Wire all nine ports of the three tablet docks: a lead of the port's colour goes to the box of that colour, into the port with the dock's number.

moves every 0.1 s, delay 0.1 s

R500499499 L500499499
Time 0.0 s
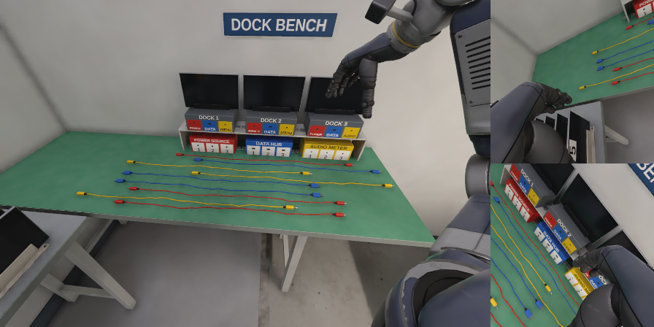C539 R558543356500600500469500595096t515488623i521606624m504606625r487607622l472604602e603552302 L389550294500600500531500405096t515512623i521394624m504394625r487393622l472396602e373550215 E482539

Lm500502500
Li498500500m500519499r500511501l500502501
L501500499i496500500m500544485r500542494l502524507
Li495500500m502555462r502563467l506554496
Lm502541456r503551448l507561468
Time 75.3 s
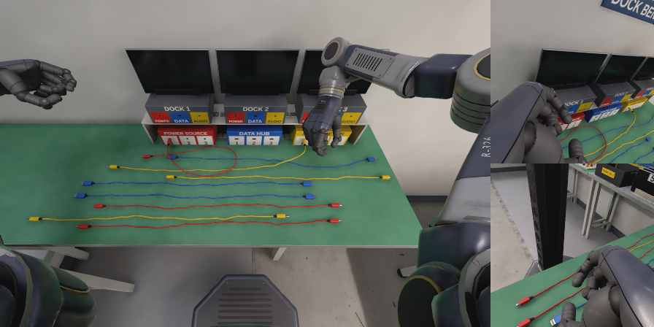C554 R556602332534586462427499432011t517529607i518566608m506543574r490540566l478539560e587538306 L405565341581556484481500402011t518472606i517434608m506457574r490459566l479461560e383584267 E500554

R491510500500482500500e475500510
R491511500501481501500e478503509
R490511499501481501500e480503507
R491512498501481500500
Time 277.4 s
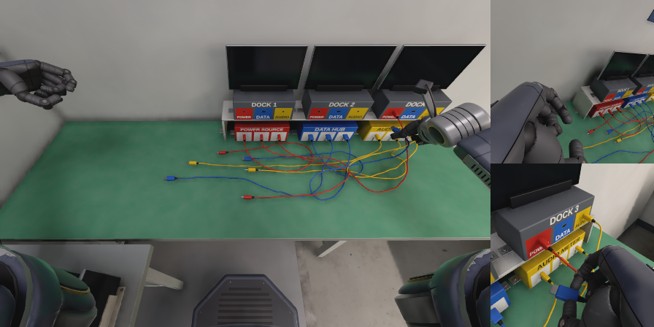C554 R618610356482588543591499541005t518532606i518560608m507545564r490543557l478542551e626571248 L405565341581556484481500402012t518472607i517434608m506457574r490460566l479461559e383583267 E500554

R551496509501511499500t500504498i501494497e499497512
R548498511501512499500t500505498i501493496e499495515
R535502516501513500500t500506497m500500499r500500499
R521505522500513500500t500507497i501492495
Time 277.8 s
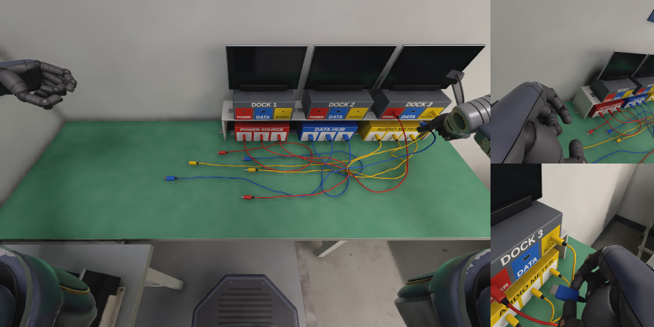C554 R643609362491588546597498523005t518532606i518560608m507545564r490543557l478542551e626569252 L405565341581556484481500402012t518472607i517434608m506457574r490460566l479461559e383583267 E500554

R508508524500513499500t501508496i502491495
R501509523500512499500t501509496i502490495
R499508520501510499500t501507497i502492496
R499506516501508499500t500504498i501494497
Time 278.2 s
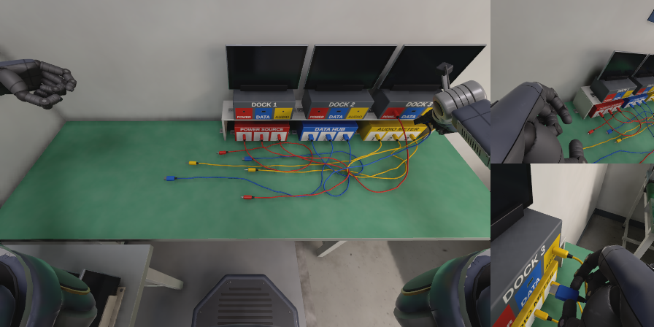C554 R647613372499588547600498505005t518532606i519560608m507545563r490543556l478542551e623570266 L405565341581556484481500402012t518472607i517434608m506457574r490460566l479461559e383583267 E500554

R499503508500505500500t500503498i500495497
hold
R500499499m500500501
Rt500503499
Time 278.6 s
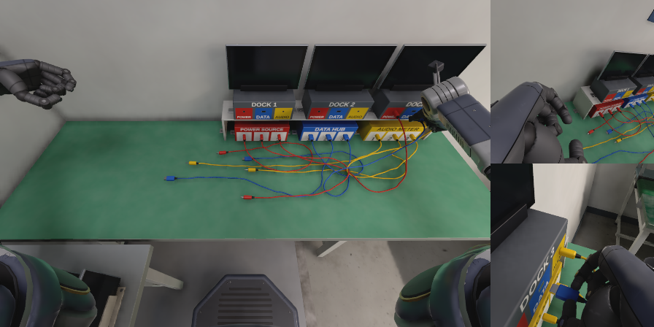C554 R647614376502588547600498498005t518532606i518560608m507545563r490543556l478542551e620570273 L405565341581556484481500402012t518472607i517434608m506457574r490460566l479461559e383583267 E500554

hold
R500499501500499500500
R500499503500497500500e499497503
R500499503500497500500e499497503
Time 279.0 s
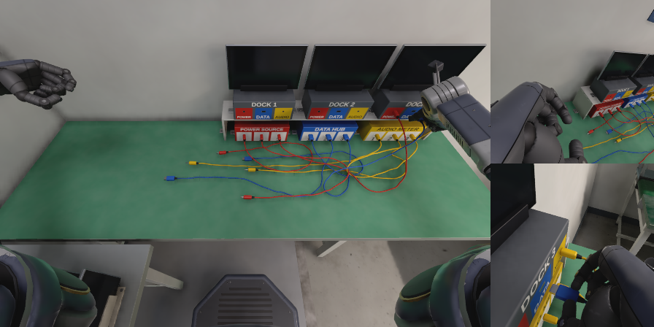C554 R647614376502588547600498499005t518532607i518560608m507545564r490543556l478542551e620571273 L405565341581556484481500402012t518472607i517434608m506457574r490460566l479461559e383583267 E500554

R499499503500497500500e499498503
R499499504
R500499504
R500499504
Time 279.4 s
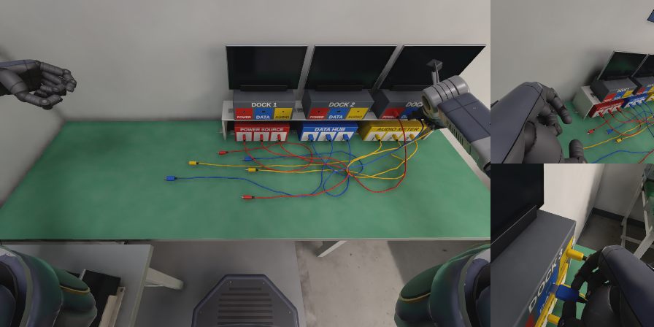C554 R647614378500588547600498503005t518532607i518560608m507545564r490543556l478542551e619570274 L405565341581556484481500402012t518472607i517434608m506457574r490460566l479461559e383583267 E500554

R500499503
R500499502
Rt500504498
Rt500505498i501493497
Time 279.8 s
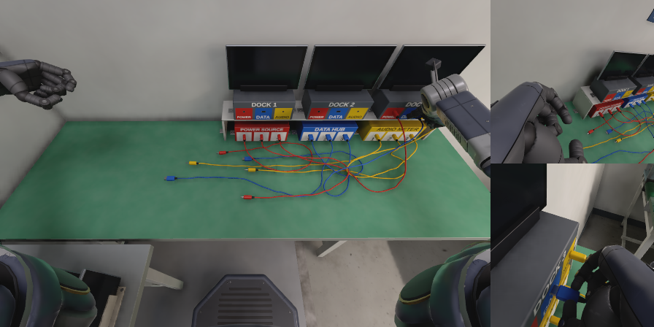C554 R647614380500588547600498503005t518532607i518560608m507545564r490543556l478542551e619570276 L405565341581556484481500402012t518472607i517434608m506457574r490460566l479461559e383583267 E500554

Rt501506497i502493496m500500499
R499500500t501507497i502492496
Rt501508496i502491495
Ri501490495
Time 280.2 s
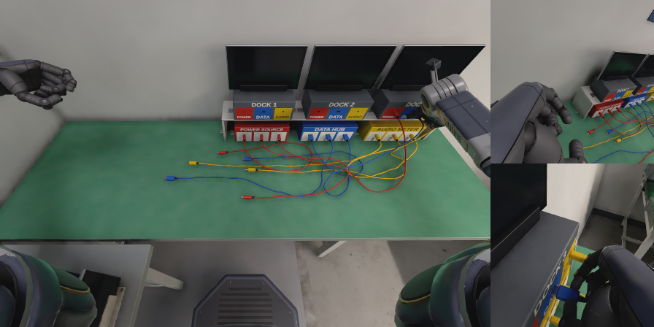C554 R647614380500588547600498503005t517532606i519560608m507545563r490543556l478542551e618570276 L405565341581556484481500402012t518472607i517434608m506457574r490460566l479461559e383583267 E500554

hold
hold
hold
hold
hold
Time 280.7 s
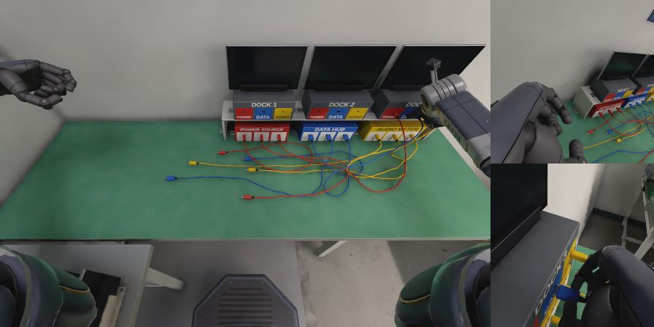C554 R647614380500588547600498503005t517532606i518560608m507545563r490543556l478542551e618570276 L405565341581556484481500402012t518472607i517434608m506457574r490460566l479461559e383583267 E500554

hold
Rt502514493i503485491m500500501r500500501
R499499501t503521488i505479486
R499499503500501501500
R498499505500502501500t503523487i504478485r499500499
R498499505500502501500m500500499
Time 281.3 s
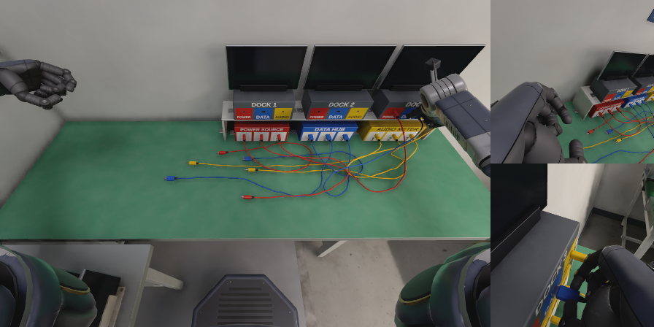C554 R647614380500588547600498503005t517532606i519560608m507545563r490543557l478542551e618570277 L405565341581556484481500402012t518472607i517434608m506457574r490460566l479461559e383583267 E500554

R498499505500502501500
R498499506500501501500
R497499506500500503500
R497499505501500503500
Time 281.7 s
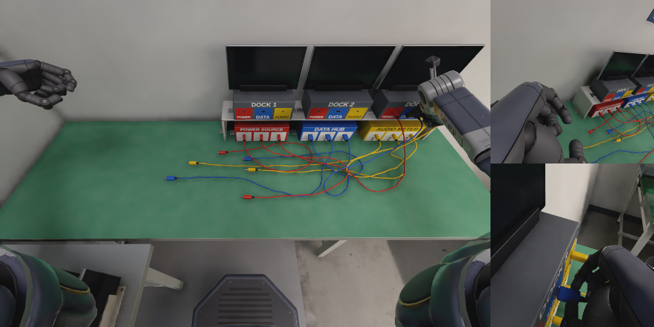C554 R647614381501589546600500499005t515533606i518560608m507545563r489543556l478542551e617569279 L405565341581556484481500402012t518472607i517434608m506457574r490460566l479461559e383583268 E500554

R498500503500500499500
R498500502500500495500
hold
R498500503500499501500
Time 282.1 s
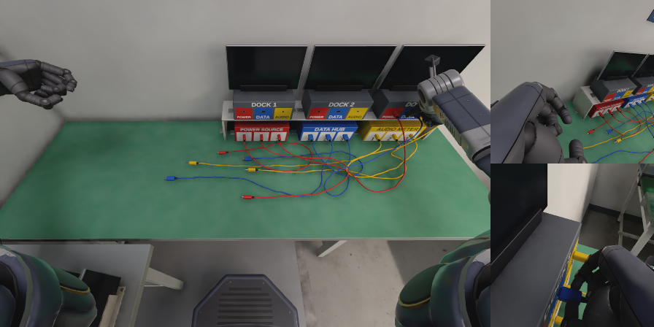C554 R647614382502589546600499498005t515533606i518560609m507545563r489543556l478542551e616569280 L405565341581556484481500402012t518472607i517434608m506457574r490460566l479461559e383583267 E500554

hold
hold
R498500502t505517491i504482489
R499500501500498500500t501506498i501493497
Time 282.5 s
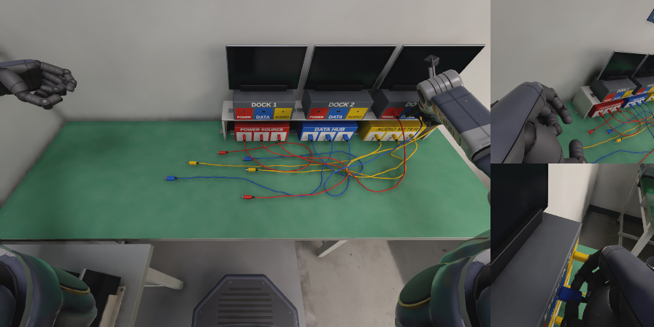C554 R647614382501589546600500499005t515533606i518560609m507545563r489543556l478542551e616569280 L405565341581556484481500402012t518472607i517434608m506457574r490460566l479461559e383583267 E500554

R500500500500497499500t500499500i500501500
R500500499500497499500t500498500i500502500
R500500498500498499500t500496500i500503500
R501501496i500502500
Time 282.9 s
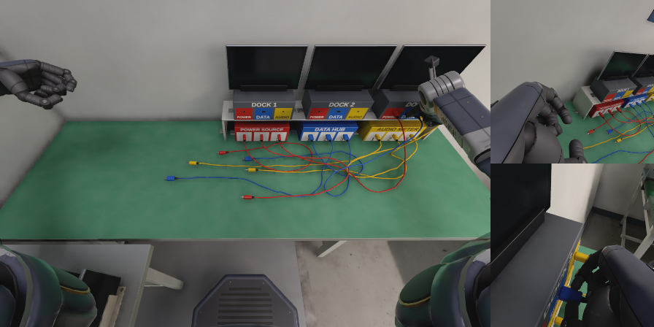C554 R647614382500589547600499502006t515532606i518562609m507545563r489543556l478542551e617570278 L405565341581556484481500402012t518472607i517434608m506457574r490460566l479461559e383583267 E500554

R501501492t500499500
R501501488500501501500t501501500i500502500m500499504r500499502l500499501e504500493
R501501488500502502500i500501499m500498507r500500504l501498505e504498492
R500501490t502501500m500498508r501497505l500499503
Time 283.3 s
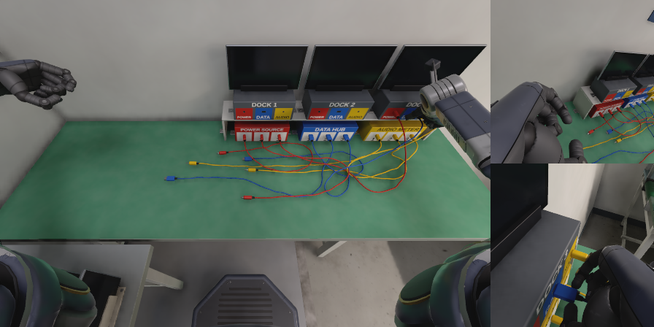C554 R647615379500589546600499502010t515529606i518564609m507545563r489543556l478542551e619570275 L405565341581556484481500402012t518472607i517434608m506457574r490460566l479461559e383583267 E500554

R500500493m500500506r500498506l501499505
R500500497500501500500t501500500m500501505r500500504l501499504
Rr500501503
Rr500500502l500500502
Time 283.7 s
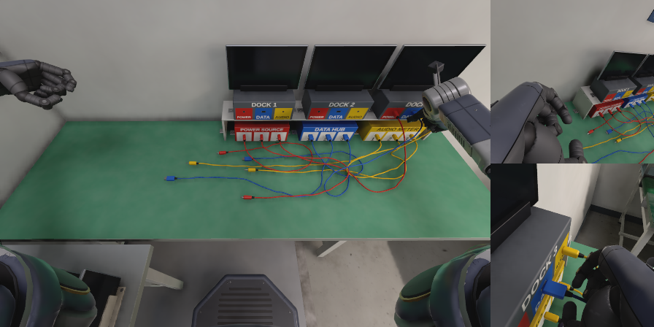C554 R647615376500589547600500500009t517530606i518564608m507543572r490540563l479540557e620570273 L405565341581556484481500402012t518472607i517434608m506457574r490460566l479461559e383583267 E500554

Rl500500501
Rr500499501
R499499499
Rr500500501
hold
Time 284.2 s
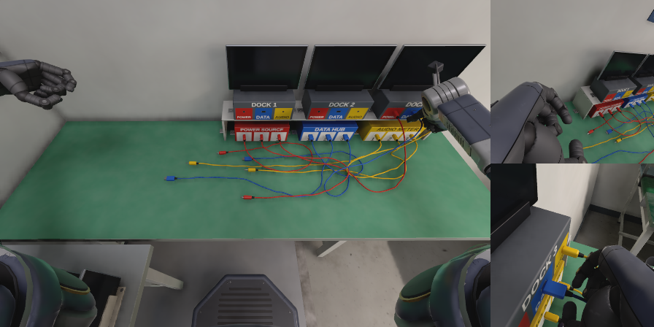C554 R647615376500589546600500500009t517530606i518564608m507544574r490540566l478539559e620570273 L405565341581556484481500402012t518472607i517434608m506457574r490460566l479461559e383583267 E500554

hold
Rt500505500i500495500
R500499499
Ri500495500
Ri500495500
Ri500495500
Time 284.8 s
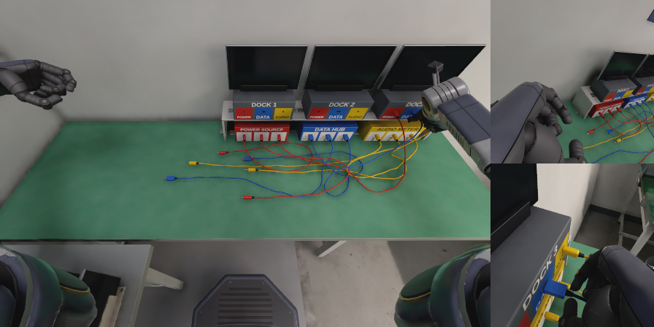C554 R647615377500589546600500500002t517534606i518560608m507544574r490540566l478539559e619570273 L405565341581556484481500402012t518472607i517434608m506457574r490460566l479461559e383583267 E500554

R500499499t500501500i501495500
Rt500502500i501495500
Rt500503500i500495500
Rt500499499i500499499
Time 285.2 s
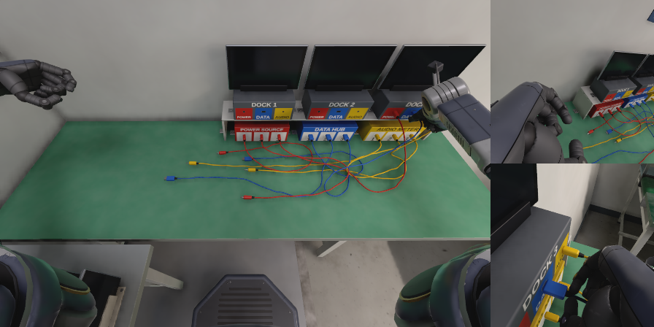C554 R647615377500589546600500500000t517536607i519554608m507544574r490540566l478539559e619570273 L405565341581556484481500402012t518472607i517434608m506457574r490460566l479461559e383583267 E500554

Rt501506496i501493495m500500499r500500499l500500499
Rt502513493i503488492m500500497r500500497l501500497
Rt502517491i503485490
Rm500500497r500500497
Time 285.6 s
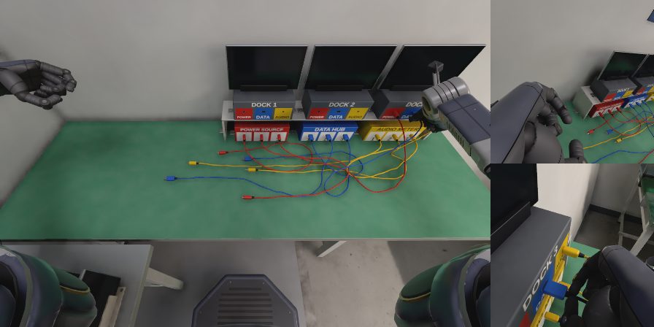C554 R647615377500589546600500500000t517537606i519552607m507544573r490540565l478539558e619570273 L405565341581556484481500402012t518472607i517434608m506457574r490460566l479461559e383583267 E500554

Rm500500497r500500497l501500498
Rt502514492m500500497l501500498
R499499501t502512493i502487492m500500497r500500497l500500498
R499499502500501501500t501508496i501491495m500500497l500500498
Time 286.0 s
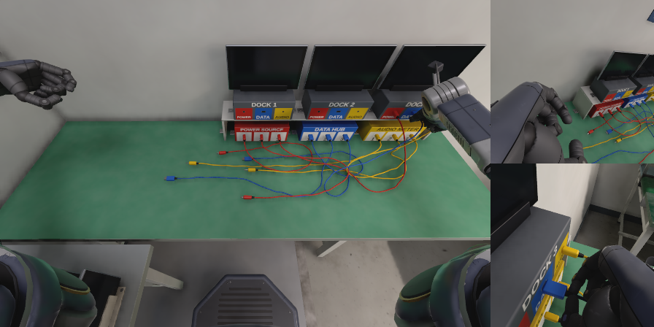C554 R647615376500589546600500500000t517538605i519552607m507544569r490540561l479539555e619570273 L405565341581556484481500402012t518472607i517434608m506457574r490460566l479461559e383583267 E500554

R498499504500502502500t501507497i501492496m500500497r500501497l500500498
R496500506500503502500t501509496i500491495m500500497l500501498
R494499508501502501500t502510494i500489493m500500497r500501498
R495499509501502501500t502512493i501488492m500501498r500501498l500501499
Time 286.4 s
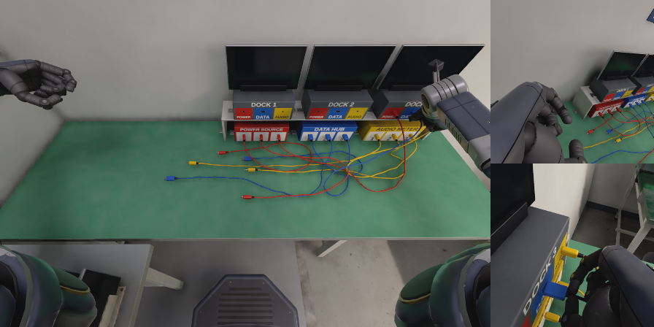C554 R647615378500589546600502496000t517537606i521553608m507544565r490541558l479540553e618570276 L405565341581556484481500402012t518472607i517434608m506457574r490460566l479461559e382583267 E500554

R494499510500502502500t502513492i500487491l500501499
R494499510t503515492i503485490r499501499
R494499510501500501500i503485491r499501499l500501499
R494499511501500501500r500502499
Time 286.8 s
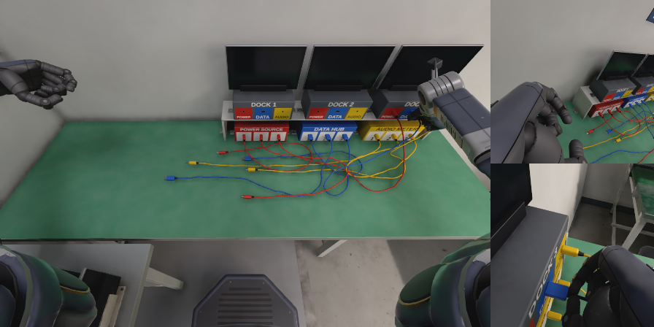C554 R647616379500589546600504492000t516538605i519553607m507545563r490542557l478541551e617570279 L405565342581556484481500402012t518472607i517434608m506457574r490460566l479461559e383583268 E500554

hold
hold
R494499506t504514493i503486491
R494498500t503509495i502491494m500500502r499499502l500499501
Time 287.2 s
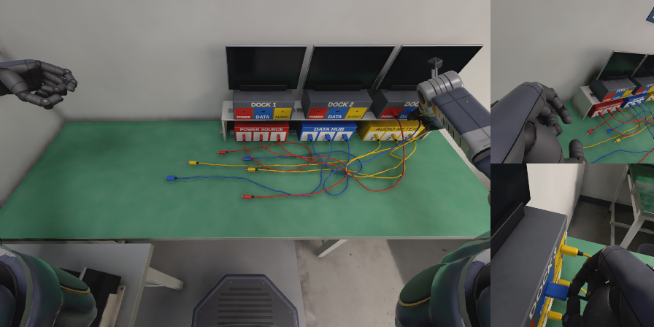C554 R647616379500589546599505490000t516538605i519553607m507545563r490543556l478542551e617570280 L405565342581556484481500402012t518472607i517434608m506457574r490460566l479461559e383583268 E500554

R494495494t502500499i500502498m500500504r500497506l501498505
R495491488t502493502i499509500m500497508r500498507l501497506
R497484479500496499500t501491502i499509500m499499508r500499505l501499505e512493477
R499480470500492499500t500493502i499508501
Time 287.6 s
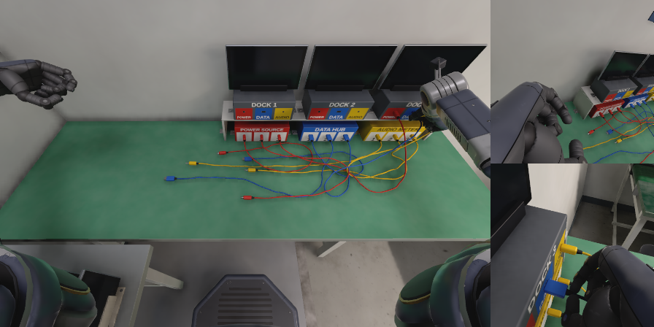C554 R645614375499588547600505492000t517538605i519557607m507544567r490541561l479539555e618570274 L405566341581556484481499402012t518472607i517434608m506457574r490460566l479461559e382583266 E500554

R501485467500487500500i500503500m500501503r500500502l500500502
R500491469500482500500m500500502r500500502
R492497471500480500500i500499500r500500502l500500502e509503456
R481499474500481500500r500500502
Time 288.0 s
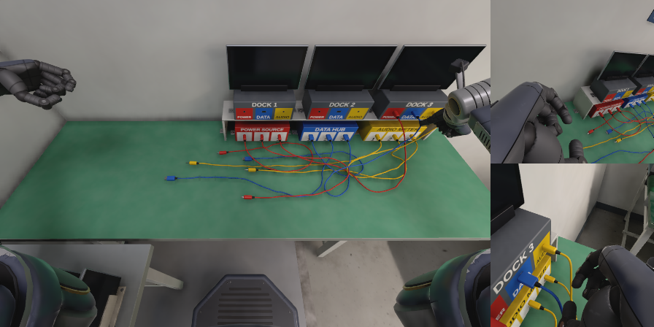C554 R645608363492588546599504511008t517531607i518564607m506543573r490541564l478539558e625569258 L405565341582556484481500402012t518472607i517434608m506457574r490460566l479461559e383583267 E500554

R467502477501482500500
R456505481501482500500i500499500r500499501e500508474
R450507483500482500500e499507480
R449508485500483500500e498508485
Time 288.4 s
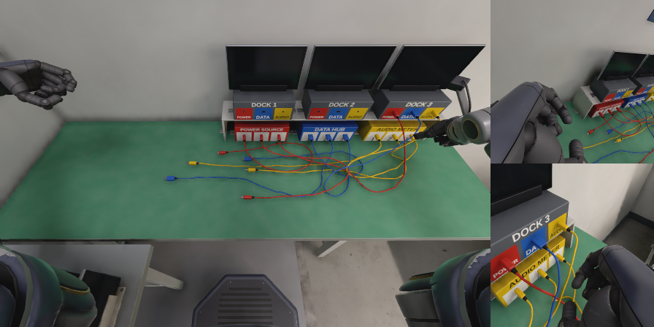C554 R631609353480588543592503538008t517530607i518564608m506543574r490541566l478539559e627572242 L405565341581556484481500402012t518472607i517434608m506457574r490460566l479461559e383583267 E500554

R449508485500484500500e498507487
R448508485500484500500e498507490
R448508486500483500500e498508493
R448508486500483501500e498507496
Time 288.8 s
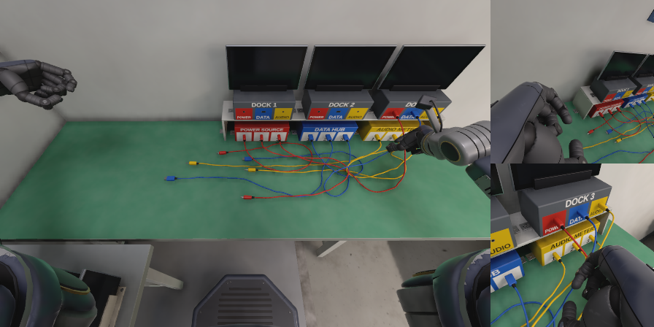C554 R611612347471588538582502557008t517530607i518563608m506543574r490540566l478539559e626575236 L405566341581556484481500402012t518472607i517434608m506457574r490460566l479461559e383584267 E500554

R448508486500484501500e498506499
R448508486501484500500e498506501
R448508485501483500500e498507503
R448508485500483500500e499507507
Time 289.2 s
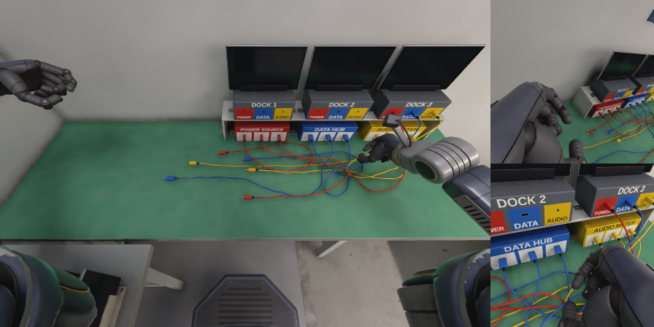C554 R585616340462588529563502578008t517530607i518563608m506543574r490540566l478539559e625578235 L405566341581556484481500402012t518472607i517434608m506457574r490460566l479461559e383583267 E500554

R448508486500484500500e499507513
R448508486500484500500e498508517
R448508486500483500500e497509520
R448509486500484500500e496510523
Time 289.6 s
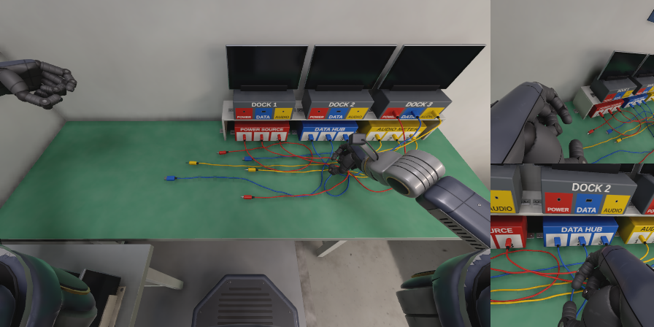C554 R561620334457588519542501591008t517530607i518563608m506543574r490540566l478539559e624582240 L405565341581556484481500402012t518472607i517434608m506457574r490460566l479461559e383583267 E500554

R449511486501485500500e492513526
R449514487501486500500e490517528
R450518488500488500500
R452521488500489500500
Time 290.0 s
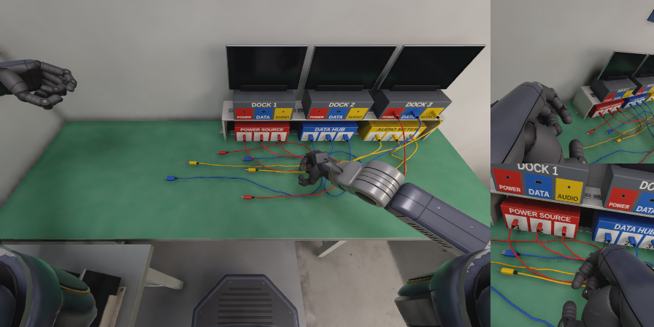C554 R538625328454588509519500598008t517530607i518563608m506543574r490540566l478539559e621588251 L405565341581556484481500402012t518472607i517434608m506457574r490460566l479461559e383583267 E500554

R456524489500491500500
R461524490500493500500
R469519492501495500500e482519513
R480514495501497500500e487511509
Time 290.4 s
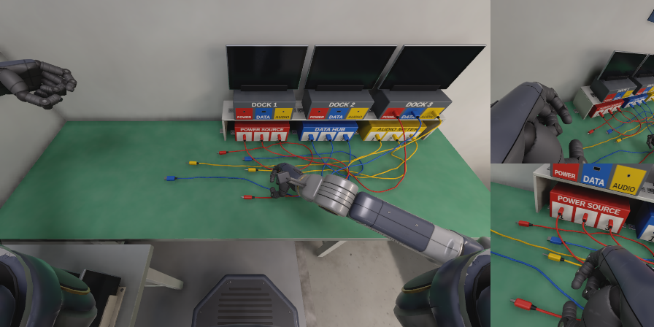C554 R518635323453588502505501600008t517530607i518563608m506543574r490540566l478539559e612599261 L405565341581556484481500402012t518472607i517434608m506457574r490460566l479461559e383583267 E500554

R490507497
hold
hold
hold
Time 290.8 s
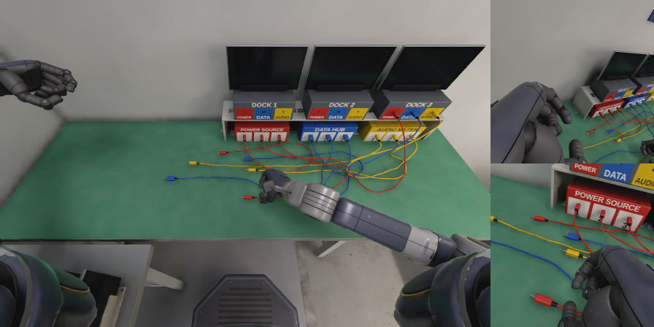C554 R513639322453588501503500600008t517530607i518563608m506543574r490540566l478539559e608603263 L405566341581556484481500402012t518472607i517434608m506457574r490460566l479461559e383584267 E500554

hold
hold
R502500499
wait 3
R494507500
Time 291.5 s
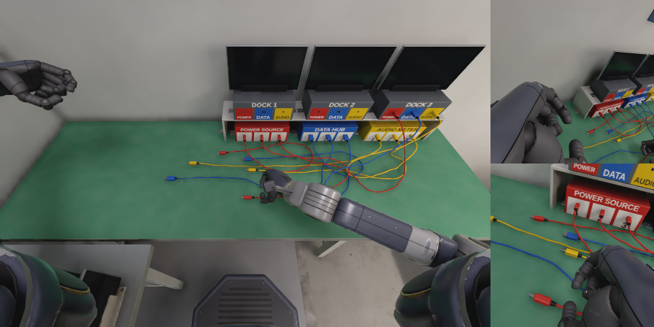C554 R513639322453588501503500600008t517530607i518563608m506543574r490540566l478539559e609603263 L405566341582556484481500402012t518472607i517434608m506457574r490460566l479461559e383584267 E500554

R486515500
R482520500500499500500
R482522499
R487519499
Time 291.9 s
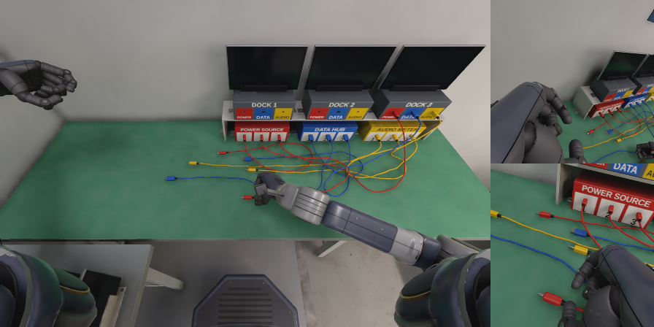C554 R509644322453588501502500600008t517530607i518563608m506543574r490540566l478539559e604607264 L405566341581556484481500402012t518472607i517434608m506457574r490460566l479461559e383584267 E500554

R493513499
R498506499
hold
hold
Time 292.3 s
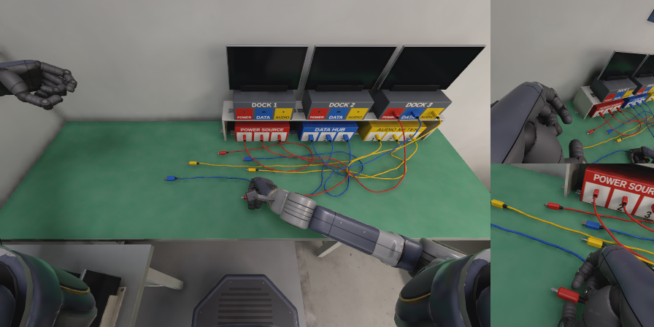C554 R504651322453588501502500600008t517530607i518563608m506543574r490540566l478539559e600611264 L405566341581556484481500402012t518472607i517434608m506457574r490460566l479461559e383584267 E500554

hold
Rt500505500i500495500
R501498499
Ri500495500
Ri501495500
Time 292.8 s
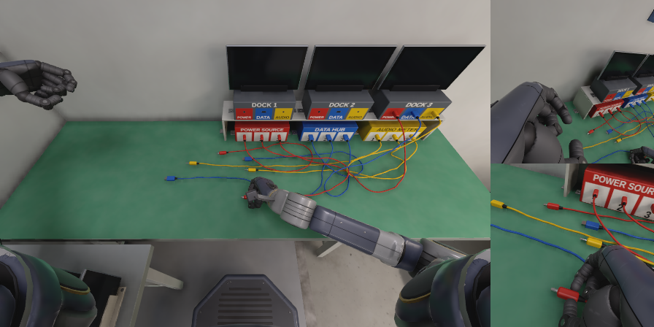C554 R504651322453588501502500600002t517534607i518559608m506543574r490540566l478539559e600611263 L405566341582556484481500402012t518472607i517434608m506457574r490460566l479461559e383584267 E500554

Rt501501498i501496498m500500499r500500499
Rt501506495i502492495m500500497r500500497l501500497
Rt501511493i502490493
Rm500500497r500500497
